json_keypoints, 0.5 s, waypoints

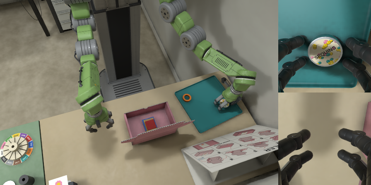R 557 -245 920, 0 0 -100, 1 100 0, 40, tips 19 -28 147, 18 28 147, -18 28 147, -18 -27 146. L 585 404 798, 0 0 -100, -13 99 0, 59, tips 18 38 146, 18 -38 146, -18 -37 146, -18 37 146. Base. Camera 925 -188 1826, -46 15 -88, 30 95 1
{"right": {"points": [556.7, -245.4, 1039.7, 556.5, -275.3, 919.7, 556.9, -215.6, 919.7], "thumb": [18.6, -27.6, 146.6], "index": [18.4, 28.2, 146.7], "middle": [-18.4, 28.3, 146.6], "ring": [-18.4, -27.3, 146.0]}, "left": {"points": [585.1, 404.2, 918.4, 579.9, 443.5, 798.4, 590.4, 364.9, 798.4], "thumb": [18.3, 37.6, 146.2], "index": [18.4, -37.7, 146.1], "middle": [-18.4, -37.4, 146.2], "ring": [-18.4, 37.2, 146.1]}, "base": [0.0, 0.0, 0.000]}

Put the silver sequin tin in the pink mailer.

{"right": {"points": [556.7, -245.3, 1039.9, 556.5, -275.1, 919.9, 556.8, -215.4, 919.9], "thumb": [18.5, -27.7, 146.7], "index": [18.4, 28.4, 146.9], "middle": [-18.4, 28.3, 146.5], "ring": [-18.4, -28.2, 145.9]}, "left": {"points": [585.0, 404.5, 917.5, 582.1, 425.6, 797.6, 587.7, 383.5, 797.5], "thumb": [18.3, 22.1, 146.3], "index": [18.4, -22.5, 146.2], "middle": [-18.4, -22.3, 146.2], "ring": [-18.4, 22.2, 146.2]}, "base": [0.0, -0.1, 0.000]}
